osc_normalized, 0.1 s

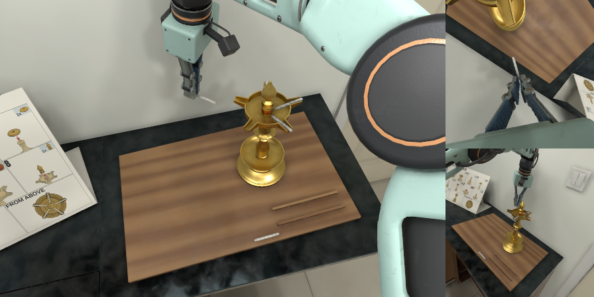R 669 142 205, 9 13 -99, -84 54 0, 5. Base. Camera 206 119 657, 55 -4 -83, -14 -99 -5

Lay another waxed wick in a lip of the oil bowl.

[-0.046, -0.055, 0.153, 0.043, -0.023, 0.005, 0.92, 0.000, 0.000, 0.000]
